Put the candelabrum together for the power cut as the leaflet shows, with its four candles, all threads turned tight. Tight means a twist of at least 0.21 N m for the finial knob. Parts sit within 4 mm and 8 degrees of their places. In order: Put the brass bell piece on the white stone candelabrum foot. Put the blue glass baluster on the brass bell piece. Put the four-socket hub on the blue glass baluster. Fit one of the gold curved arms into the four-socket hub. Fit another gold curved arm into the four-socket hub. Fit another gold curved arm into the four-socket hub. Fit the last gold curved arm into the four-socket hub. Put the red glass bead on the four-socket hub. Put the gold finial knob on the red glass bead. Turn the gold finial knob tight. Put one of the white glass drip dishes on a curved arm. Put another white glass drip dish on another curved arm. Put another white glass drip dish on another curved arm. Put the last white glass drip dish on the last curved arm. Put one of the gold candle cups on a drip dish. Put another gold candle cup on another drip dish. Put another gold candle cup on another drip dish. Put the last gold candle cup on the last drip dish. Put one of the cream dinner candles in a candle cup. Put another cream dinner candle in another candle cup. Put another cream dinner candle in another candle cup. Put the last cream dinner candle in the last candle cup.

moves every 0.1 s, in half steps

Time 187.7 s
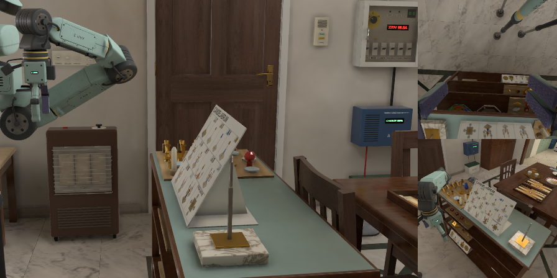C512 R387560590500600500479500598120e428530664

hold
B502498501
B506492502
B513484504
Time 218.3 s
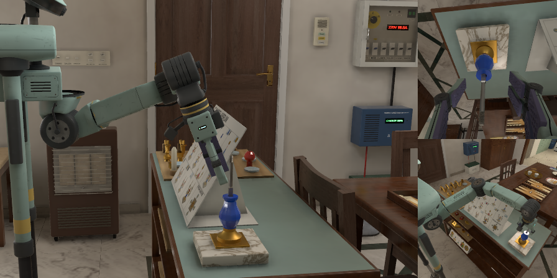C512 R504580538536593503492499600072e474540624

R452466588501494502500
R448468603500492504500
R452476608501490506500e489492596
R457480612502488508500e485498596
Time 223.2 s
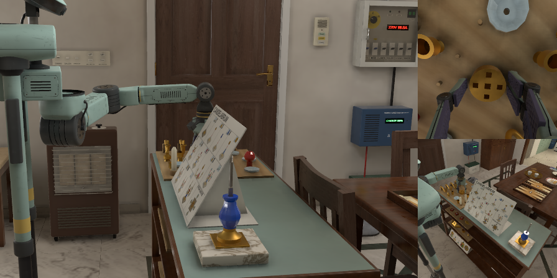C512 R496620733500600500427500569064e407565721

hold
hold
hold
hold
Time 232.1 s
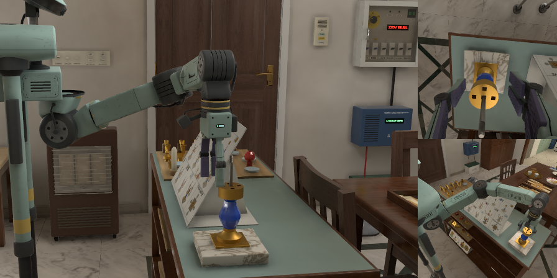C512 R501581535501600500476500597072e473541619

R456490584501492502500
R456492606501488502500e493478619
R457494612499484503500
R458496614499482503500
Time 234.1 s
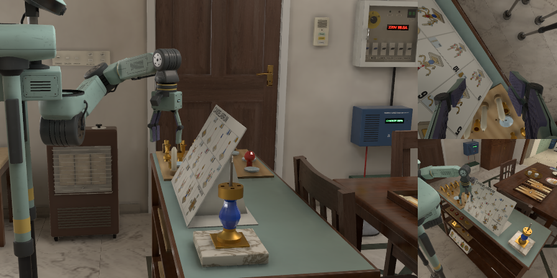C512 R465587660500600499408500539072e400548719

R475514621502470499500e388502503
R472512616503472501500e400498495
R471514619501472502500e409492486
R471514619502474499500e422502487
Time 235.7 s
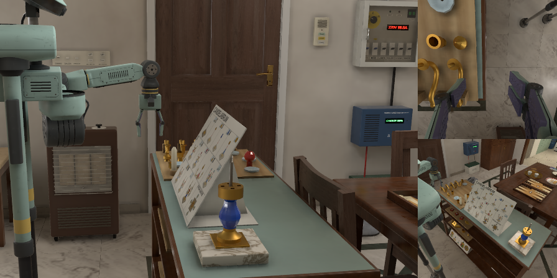C512 R443602754500600499401500485072e362555716

hold
R502500499
hold
hold
B501501500
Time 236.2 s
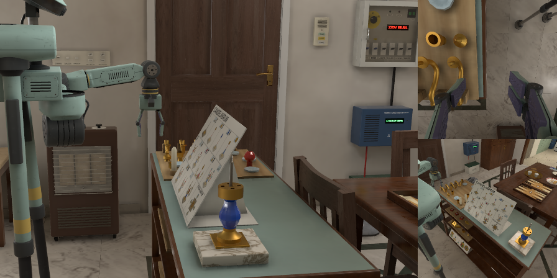C512 R443602754500600499401500485072e362555716

B509504500
B523509500
B534513499
B538515499
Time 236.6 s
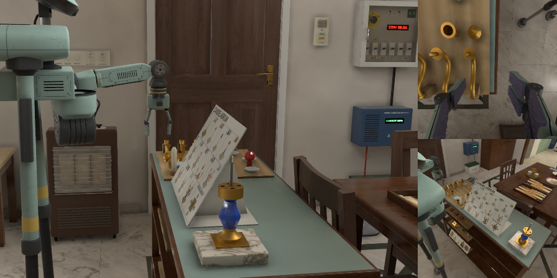C512 R450602759500600500401500485072e370555722

B532513500
B517507500
hold
hold
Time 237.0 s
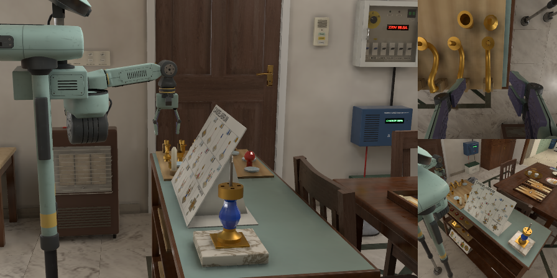C512 R458602765500600499401500485072e378555728

hold
hold
hold
hold
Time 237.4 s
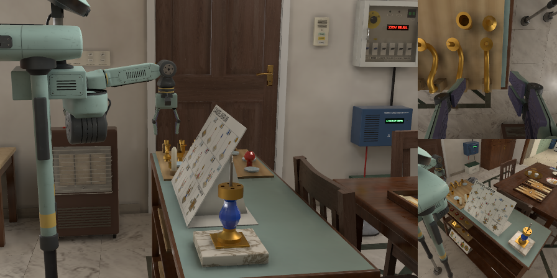C512 R458602765500600499401500485072e377555727

R501522502500500500460
R501544502500498500460
R501558502502498499460
R500560500502500499463
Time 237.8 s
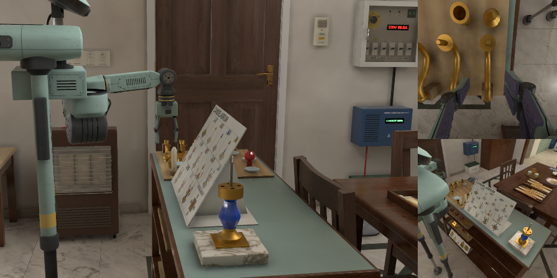C512 R458612765500600500401500484055e376559728

R500546500
R502528499
R500514500
R500504500
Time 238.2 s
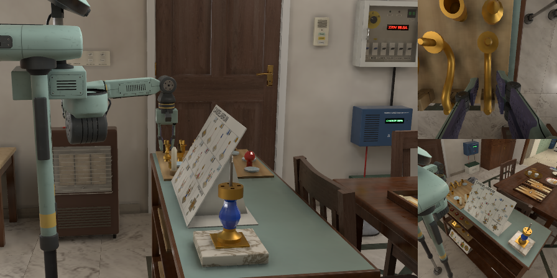C512 R458617765500600500401500484030e376562729

hold
hold
R500500500500500500470
hold
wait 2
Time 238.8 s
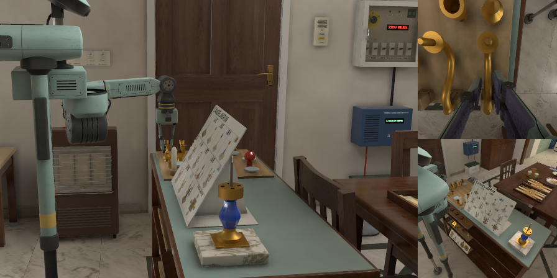C512 R458617765500600500401500484016e376562729

hold
hold
hold
hold
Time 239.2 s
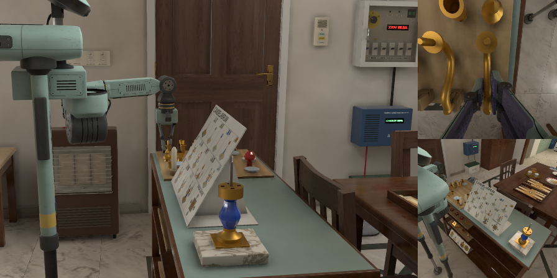C512 R458617765500600500401500484011e376562729

R500486500
R500462500
R503448492
R507450477
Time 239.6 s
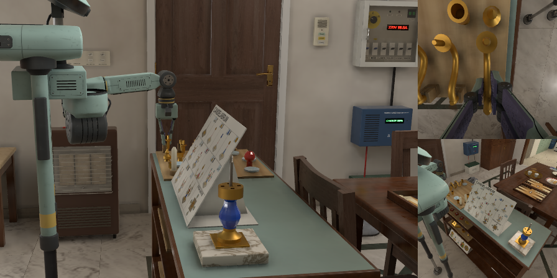C512 R458611765500600500401500484011e376559728

R512452452
R518450422
R523450400
R526450389
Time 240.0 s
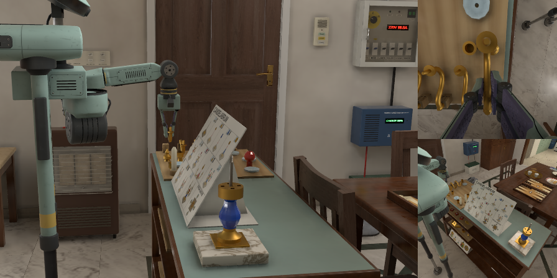C512 R461601752500600501401501484011e375552726

R528454388
R527458387
R528458384496500500500
R527460382
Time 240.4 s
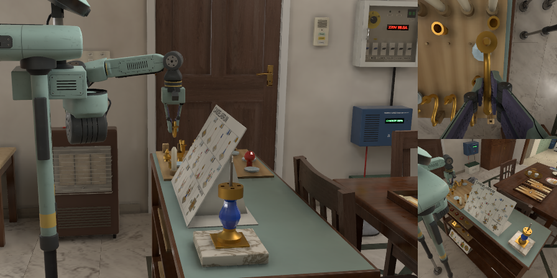C512 R468590724500600501401500484011e379545725

R528464384
R528466384e547470500
R528470384e560486509
R530476379e575496512
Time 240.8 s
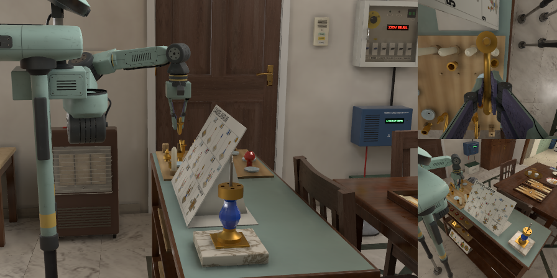C512 R473584702500600500401500484011e389538725

R530482379e585496510
R528484380e585478496
R529482377e597480493
R528484380e606488489
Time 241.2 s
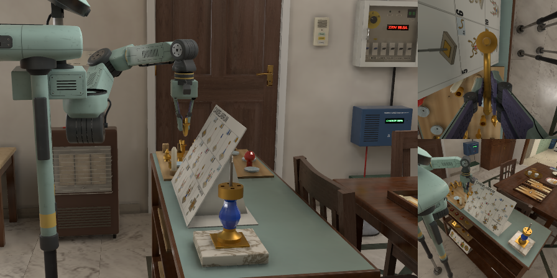C512 R480579673500600500401500484011e408535725

R528486380496500500500e617500485
R525484379e629510477
R526484376e631504463
R524486380e620496449
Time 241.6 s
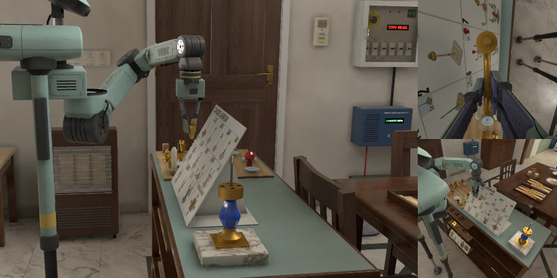C512 R486576646500600499401500484011e436534719

R519486379e619500438
R517486379e612500428
R515488375e608504416
R509490378e592498411
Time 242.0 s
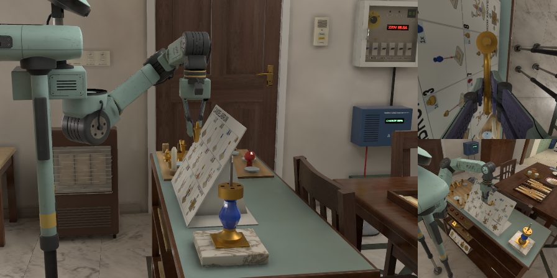C512 R489573619500600499401500484011e460533702

R506490375497500499500e588502402
R502490377e571496399
R501492375e567504390
R502492377e557506388
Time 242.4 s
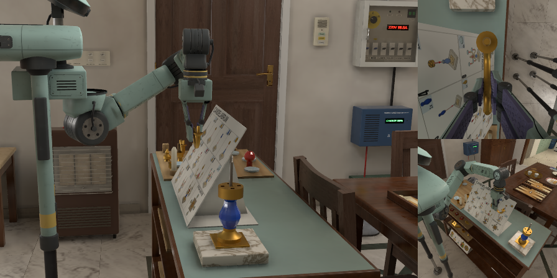C512 R490571595500600499401499484011e478533679

R503494378e539496388
R504494376e525488386
R507494377496500497500e525508383
R510496375e523520378
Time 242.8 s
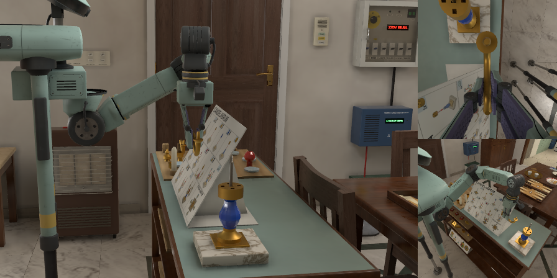C512 R490569564500600499401500484011e485533652

R514500378e508514378
R519502375
R531506380
R550512387
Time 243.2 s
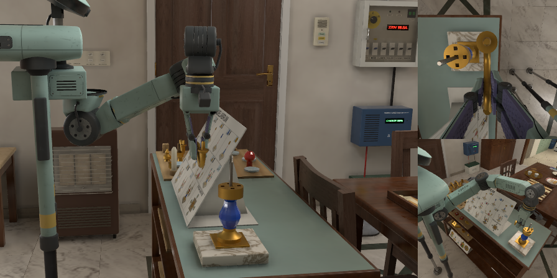C512 R494570538499600499401499484011e484535624

R568524407
R585536432
R584542457
R565542482
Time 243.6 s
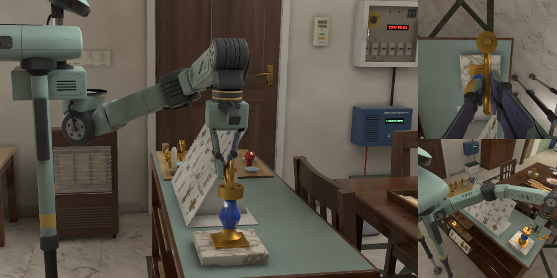C512 R509577522499600498401499484011e479542603

R537530498
R517512503
hold
hold
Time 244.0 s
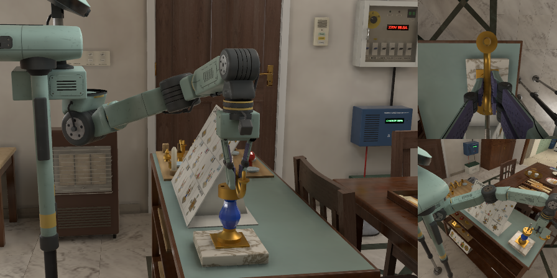C512 R514580521500600497401500484011e479544602

R503500501
R501502502
R498506501
R498508501
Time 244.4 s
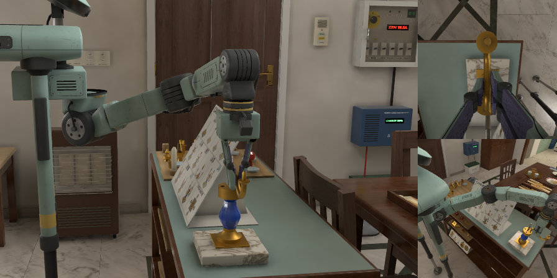C512 R514581521501600498401500484011e480544603

R500510500
R500510500
R500508500
R500508500
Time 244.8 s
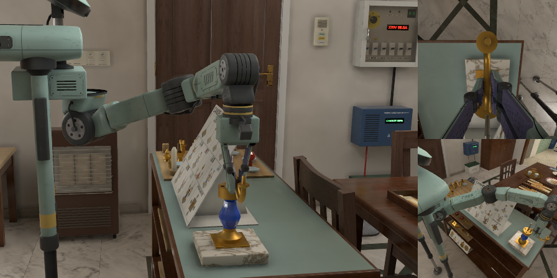C512 R514583521501600497401500484011e480545604

R500510500e502498504
R500510500
R500508500
R501508502
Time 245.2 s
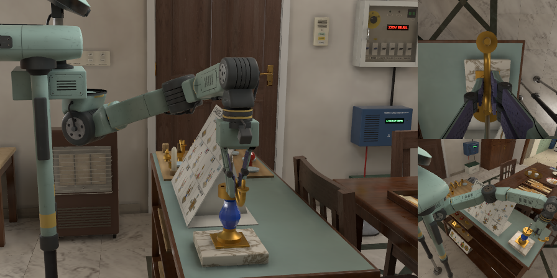C512 R514585521501600498401500484011e481545604

R501508502
R500508500
R500510500
R500508500
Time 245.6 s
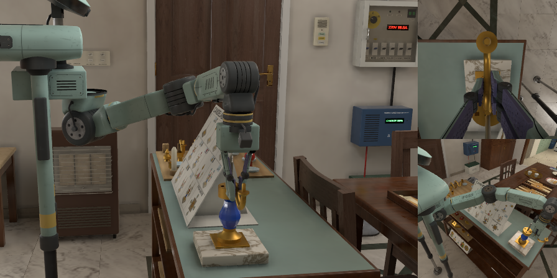C512 R514587521500600498401500484011e482546605

hold
hold
R500500500500500500519
hold
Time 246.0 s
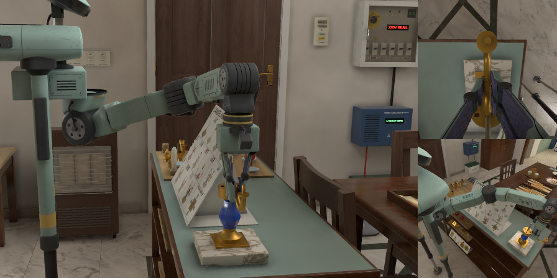C512 R514588521500600498401500484013e482546605

hold
hold
hold
hold
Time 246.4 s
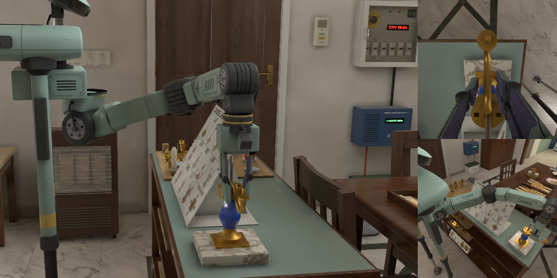C512 R514588521500600498401500484030e482546605

R500486500
R500462500
R495434504
R489412514
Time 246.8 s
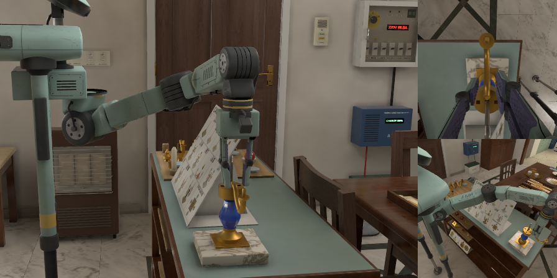C512 R514577522500600497401500484030e479543603

R484404535
R477402558
R474424579501500502500
R473444600
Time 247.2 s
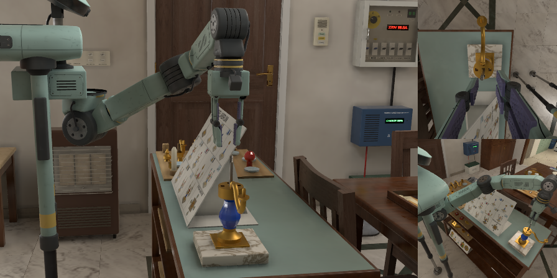C512 R508559536501600497401500484030e479532614

R474468611
R474484620
R474498620
R475508619
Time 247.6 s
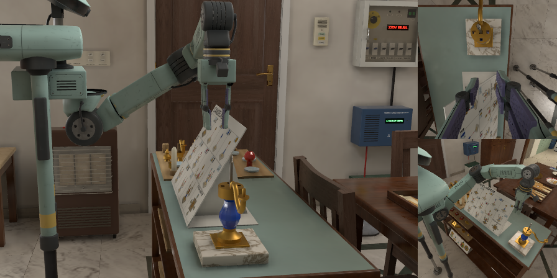C512 R503555562501600497401501484030e482528642

R478514620
R478516620
R476518620
R475520621
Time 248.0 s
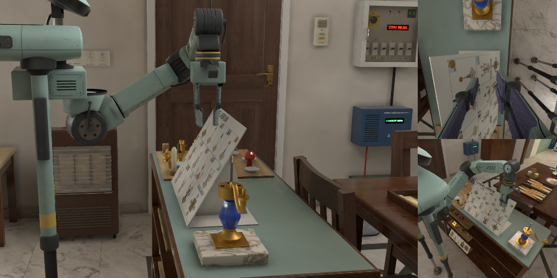C512 R498559588501600497401500484030e480530669

R475520619
R476518620504500503500
R475518619
R475520619
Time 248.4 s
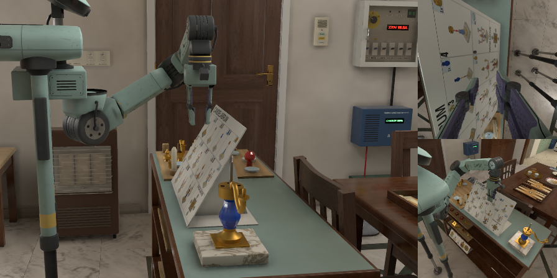C512 R493562610501600498401500484030e471536692

R476522620e425522601
R477520618e404506596
R475520621e394508589
R475520617e387506575
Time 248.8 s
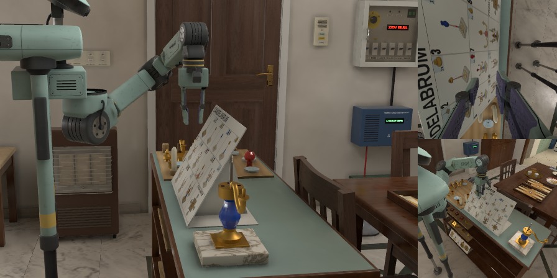C512 R487567640500600498401500484030e452540713

R477522618e383508566
R476520620503500501500e378506555
R477520618e375500541
R477522618e379504530
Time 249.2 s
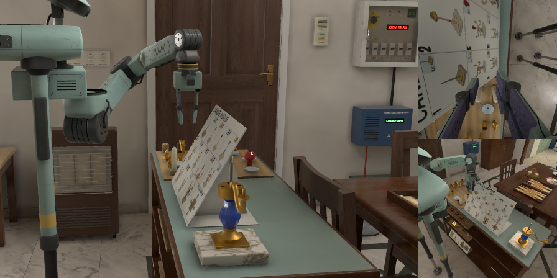C512 R482572666500600499401500484030e425541726

R480522619e392512521
R484524617e400504509
R487526620e408502503
R490526616e422498496
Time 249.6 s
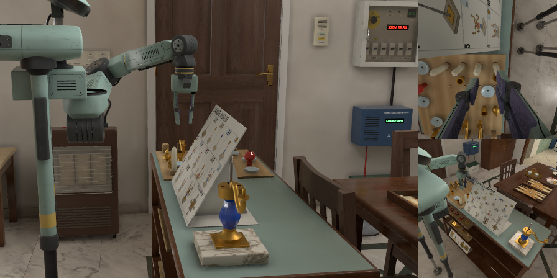C512 R478577692500600498401500484030e403543729

R492530617e440514500
R493530614e455514500
R493532619e457502494
R494532616e472508498
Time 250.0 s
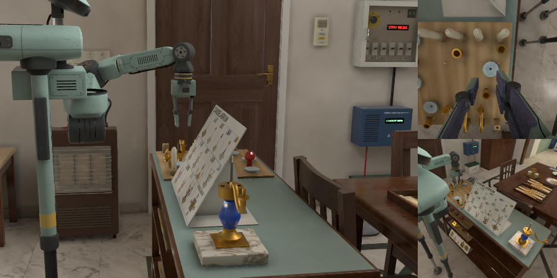C512 R476584717500600498401499484030e391545728

R494532616
R495534618
R495536614e495500498
R495536618504500500500e502496499
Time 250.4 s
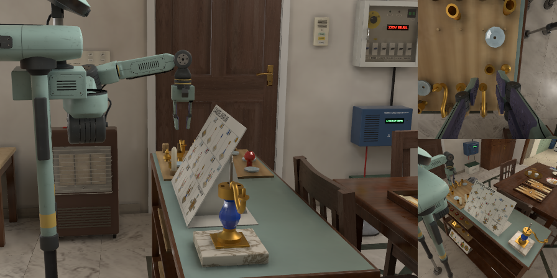C512 R475591740500600498401499484030e388549729

R496534615e512510505
R496540611
R498538592
R499534563
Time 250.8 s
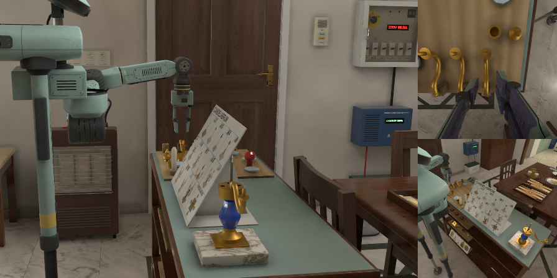C512 R473599765500600499401499484030e391553731

R500524538
R503510514
R504502503
hold
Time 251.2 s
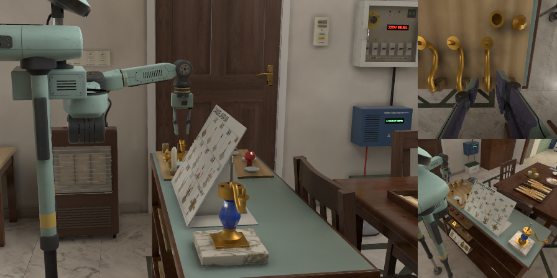C512 R473602768500600500401500484030e392555731

hold
hold
R502522499
R502544499
R500558500
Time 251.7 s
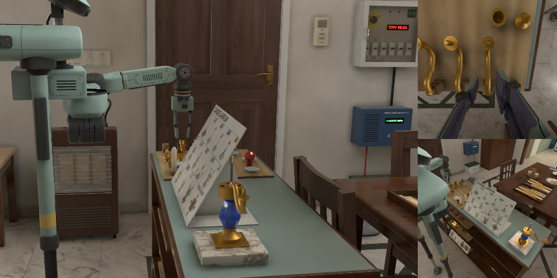C512 R474605768500600500401500484030e392557732

R500560500499498498500
R500548500
R500530500500500500500
R499512498
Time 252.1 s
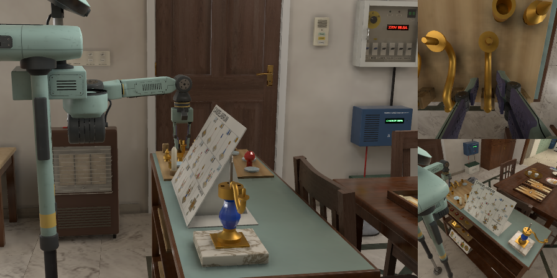C512 R474617768500600499401500484030e391562732

hold
R500500500
hold
R500500500500500500470
hold
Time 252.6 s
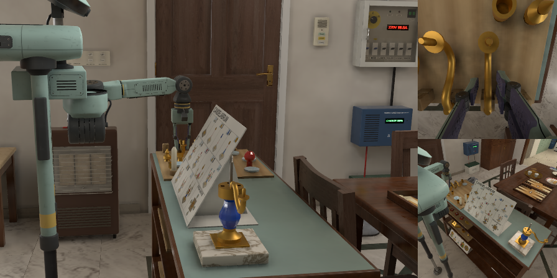C512 R474617768500600500401500484029e391562732

hold
hold
hold
hold
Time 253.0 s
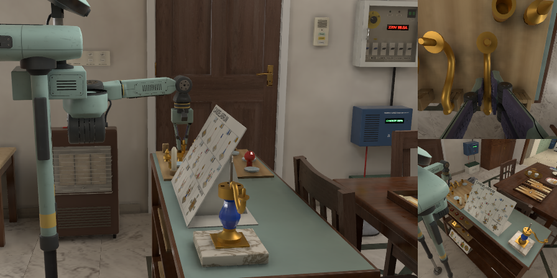C512 R473617768500600500401500484011e391562732

hold
hold
R500496500
R500476500
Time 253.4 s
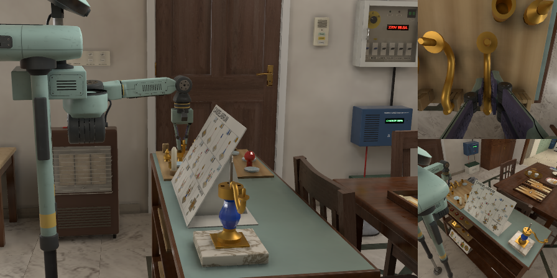C512 R473617768500600499401500484011e391562732

R501454497
R500446487
R500450469
R502450439500496500500
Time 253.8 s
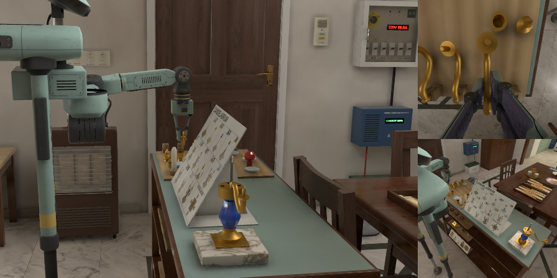C512 R474607764500600500401500484011e390557731

R502444412500490500500
R501444397498488501500
R501446393498486501500
R502448390498484501500
